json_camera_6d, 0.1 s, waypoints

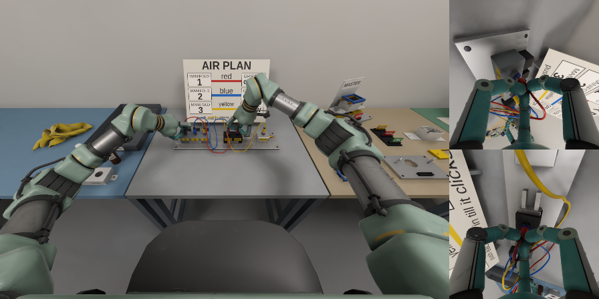R 64 -92 695, -19 46 86, -44 75 -50, 11, tips 0 -15 131, 10 5 130, -12 7 131. L -186 -94 695, 39 2 92, -59 -76 26, 8, tips 0 14 132, 5 -3 128, -14 -7 133. Base. Head 0 46. Camera 516, 0 -69 -72
{"right": {"position": [0.064, -0.092, 0.695], "rotation": [0.878, 0.475, -0.060, -0.439, 0.747, -0.499], "gripper": 0.011, "thumb": [0.000, -0.015, 0.131], "index": [0.010, 0.005, 0.130], "middle": [-0.012, 0.007, 0.131]}, "left": {"position": [-0.186, -0.094, 0.695], "rotation": [-0.709, 0.646, 0.284, -0.590, -0.763, 0.263], "gripper": 0.008, "thumb": [0.000, 0.014, 0.132], "index": [0.005, -0.003, 0.128], "middle": [-0.014, -0.007, 0.133]}, "base": [0.000, 0.000, 0.000], "head": [0.001, 0.803]}

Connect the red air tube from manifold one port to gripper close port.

{"right": {"position": [0.068, -0.102, 0.679], "rotation": [0.876, 0.479, -0.054, -0.440, 0.748, -0.497], "gripper": 0.038, "thumb": [0.000, -0.027, 0.135], "index": [0.023, 0.013, 0.133], "middle": [-0.025, 0.014, 0.133]}, "left": {"position": [-0.186, -0.095, 0.695], "rotation": [-0.764, 0.630, 0.140, -0.561, -0.756, 0.338], "gripper": 0.015, "thumb": [0.000, 0.019, 0.132], "index": [0.010, -0.006, 0.128], "middle": [-0.017, -0.010, 0.133]}, "base": [0.000, 0.000, -0.001], "head": [-0.006, 0.801]}
